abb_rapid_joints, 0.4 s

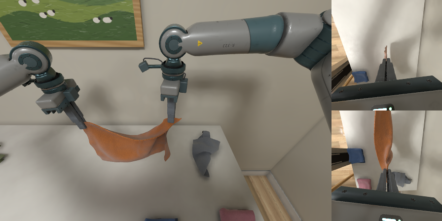R joints 115 20 -96 108 -67 86 8, 507 -19 1189, 0 0 -100, 98 -20 0, 5. L joints 85 61 -62 120 99 -106 -27, 507 325 1154, 5 -8 -100, 100 5 5, 3. Torso joints 776. Base. Head 0 38. Camera 143 2 1514, 79 0 -62, 0 -100 0
T_ROB_R: MoveAbsJ [114.7,19.9,-95.7,108.0,-67.3,85.7,7.5], vmax, fine, tool0;
T_ROB_R: g_MoveTo 4.6;
T_ROB_L: MoveAbsJ [84.8,60.7,-62.1,119.7,99.2,-105.9,-26.9], vmax, fine, tool0;
T_ROB_L: g_MoveTo 2.7;
Set_torso [776.1];
Set_base [0.0,0.0,0.0];
Set_head [0.0,38.0];

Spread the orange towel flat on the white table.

T_ROB_R: MoveAbsJ [113.3,20.0,-94.2,109.6,-68.4,86.6,-2.0], vmax, fine, tool0;
T_ROB_R: g_MoveTo 0.0;
T_ROB_L: MoveAbsJ [94.0,58.1,-69.0,117.7,103.5,-110.5,-28.0], vmax, fine, tool0;
T_ROB_L: g_MoveTo 0.0;
Set_torso [774.3];
Set_base [0.1,0.0,0.0];
